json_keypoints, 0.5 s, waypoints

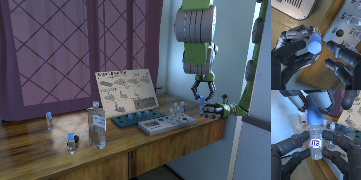R 296 -125 850, 35 94 0, 94 -35 0, 18, tips 18 -16 145, 18 17 146, -18 17 145, -18 -16 146. L 309 -133 923, 0 0 -100, 89 45 0, 34, tips 19 25 147, 18 -25 146, -18 -25 147, -18 25 146. Base. Camera -347 646 1206, 85 -47 -25, -48 -88 1
{"right": {"points": [254.0, -237.2, 850.1, 278.1, -118.2, 850.4, 313.5, -131.3, 850.3], "thumb": [18.3, -16.4, 145.0], "index": [18.4, 17.3, 145.6], "middle": [-18.4, 17.2, 145.0], "ring": [-18.4, -16.4, 145.9]}, "left": {"points": [309.4, -132.8, 1043.5, 333.3, -120.4, 923.5, 284.9, -144.9, 923.5], "thumb": [18.6, 25.3, 146.9], "index": [18.4, -24.9, 146.5], "middle": [-18.4, -25.0, 146.7], "ring": [-18.4, 24.8, 146.4]}, "base": [0.0, 0.0, 0.000]}

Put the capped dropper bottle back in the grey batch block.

{"right": {"points": [254.2, -237.2, 850.2, 285.3, -120.7, 850.4, 306.7, -128.7, 850.3], "thumb": [18.4, 14.5, 126.6], "index": [18.4, -28.1, 114.2], "middle": [-18.4, -27.0, 114.7], "ring": [-18.4, 28.7, 115.1]}, "left": {"points": [318.9, -115.4, 1043.2, 318.4, -88.5, 923.1, 318.3, -142.6, 923.2], "thumb": [18.6, 25.4, 146.9], "index": [18.4, -24.8, 146.5], "middle": [-18.4, -23.7, 146.6], "ring": [-18.4, 23.7, 146.3]}, "base": [-0.4, 0.6, 0.000]}
